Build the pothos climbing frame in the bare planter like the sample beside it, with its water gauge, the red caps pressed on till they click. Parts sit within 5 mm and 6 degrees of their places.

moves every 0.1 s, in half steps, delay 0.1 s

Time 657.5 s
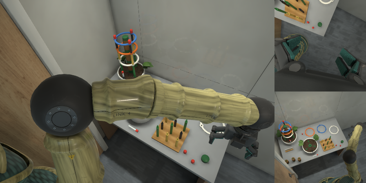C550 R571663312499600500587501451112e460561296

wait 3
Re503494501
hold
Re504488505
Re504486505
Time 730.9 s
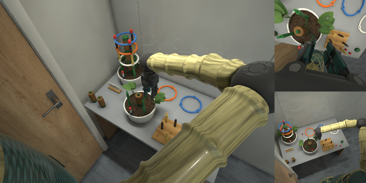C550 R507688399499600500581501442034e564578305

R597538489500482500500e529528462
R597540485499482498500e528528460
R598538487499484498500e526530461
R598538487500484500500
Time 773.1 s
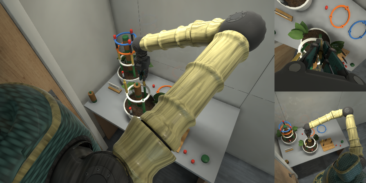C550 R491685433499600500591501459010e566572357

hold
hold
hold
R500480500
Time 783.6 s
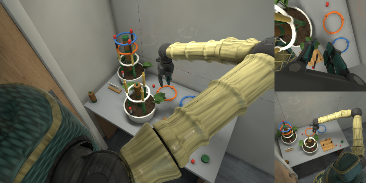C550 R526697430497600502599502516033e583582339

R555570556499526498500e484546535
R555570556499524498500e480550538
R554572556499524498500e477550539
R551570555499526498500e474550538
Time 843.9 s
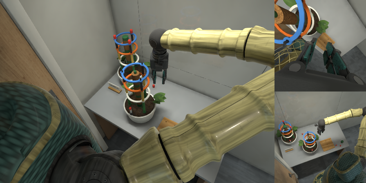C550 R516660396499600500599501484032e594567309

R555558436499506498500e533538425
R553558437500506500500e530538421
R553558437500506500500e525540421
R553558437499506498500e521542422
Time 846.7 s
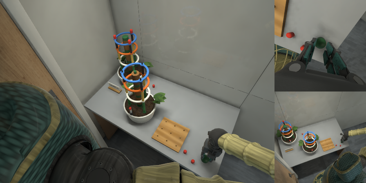C550 R574745330499600500591501459032e603603248

R497498499500500500530
hold
hold
hold
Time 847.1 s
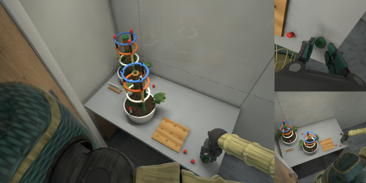C550 R574744329499600500591501459062e603603248

hold
hold
R500510500
R500528500
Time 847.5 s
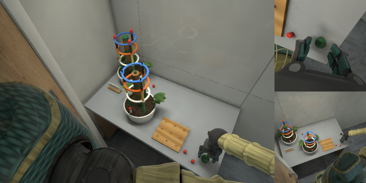C550 R574745329499600500591501459062e603603249

R501540502
R501544502
R498538501
R497528499
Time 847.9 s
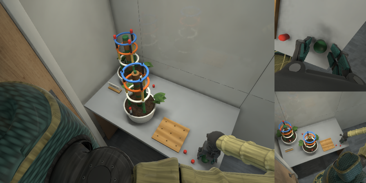C550 R574755330499600500591501459062e604605258

R497516499
R499508498
hold
hold
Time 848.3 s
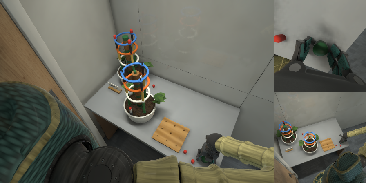C550 R574757330499600500591501459062e604606260

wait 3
R500498500
hold
hold
R500500500500502500471
hold
hold
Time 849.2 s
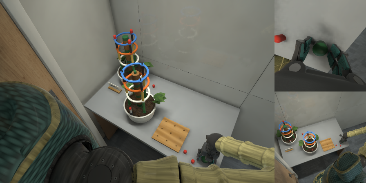C550 R574757330499600500591501458056e604606260

hold
R498492501
R498466501
R498436501
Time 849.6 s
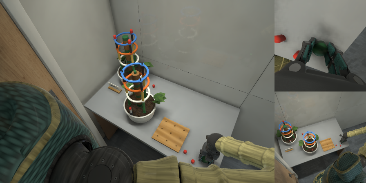C550 R574756330499600500591501458040e604604257

R494412502500498500490
R490398507
R479394519
R469398529
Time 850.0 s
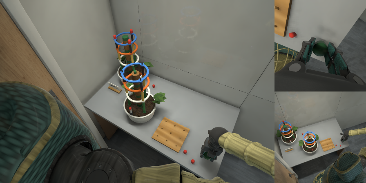C550 R573736331499600501591501459040e601602240

R462406537
R453410544e501490510
R448418548e508484533
R444424554e511478553
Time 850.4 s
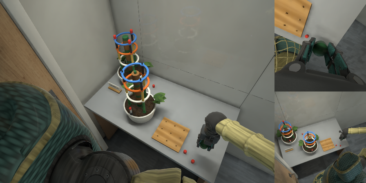C550 R564715339500600500591501459040e602599241

R439426559e511474568
R437430560500500500500
R437432560
R435432560
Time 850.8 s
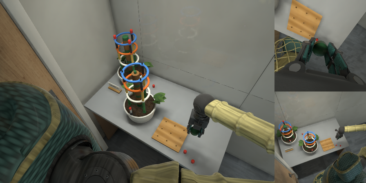C550 R551699351500600500591500459040e604592257

R437434560
R437434560
R437432558e493460584
R438432557e488460581
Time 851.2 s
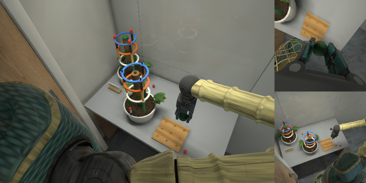C550 R537684365500600500591500459040e603582276

R438432557e484456583
R437434560e480454584
R437432560e476452583
R437432560e471450581
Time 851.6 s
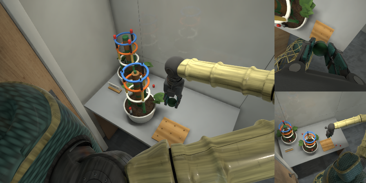C550 R523669378500600500591500459040e599572295

R438434557e469454575
R438434557e465456574
R439432559e462456571
R437432560e459456570
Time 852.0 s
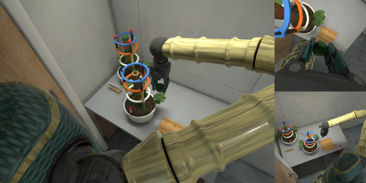C550 R510654390500600500591500459040e591561312

R437434558e457458568
R437436558e455460565
R435438560e450462566
R434448563e447468569
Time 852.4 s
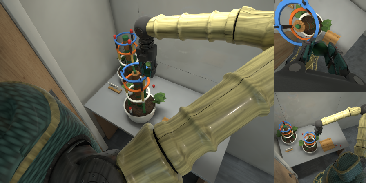C550 R496640404500600500591500459040e581552327

R436480562e449482571
R442514556e453500570
R462548537e468518556
R483570518e487530538
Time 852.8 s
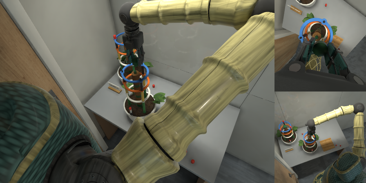C550 R482638417500600499591500459040e571551342

R495568504e495532525
R501550497e503524510
R501526497
hold
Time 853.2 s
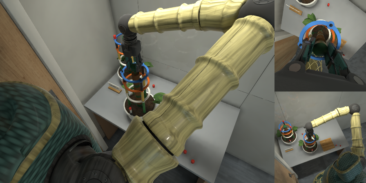C550 R481651418499600500591500459040e570556346

hold
hold
hold
R500502500
hold
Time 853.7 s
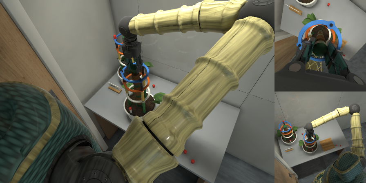C550 R481651418499600500591501459040e570556346

hold
hold
R500508500
R500516500
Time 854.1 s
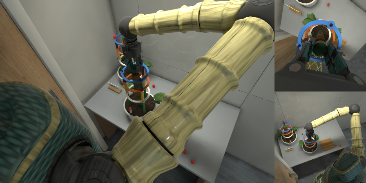C550 R482652418499600500591501459040e570556346

R500518500
R498518501
R497520499
R499518498e500514506
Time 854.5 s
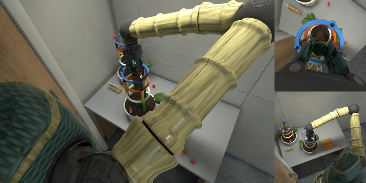C550 R481656418499600500591500459040e570558347

R500510500
hold
hold
hold
R498502501499500498517
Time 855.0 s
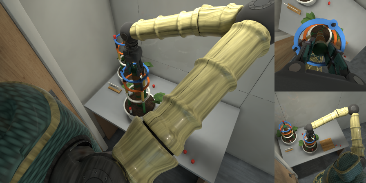C550 R481657418499600500591501459040e571559347

hold
R500500500
hold
R500482500
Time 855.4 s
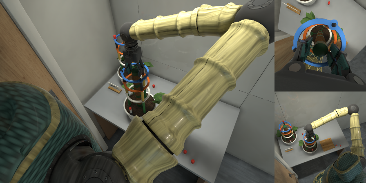C550 R481658418500600500591500459057e570559347

R500454500500498500500e504482486
R503426495500494500500e509472474
R510412484500490500500e513464462
R523426467500488500500e524470448
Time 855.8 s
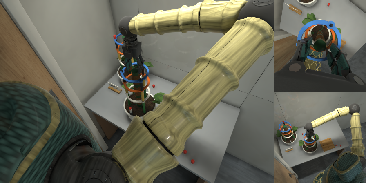C550 R482646417500600500593500462057e572553342

R541458449500486500500e538488435
R553494437498486501500e550508427
R562524430498486501500e554524426
R561544428500486500500e552532427
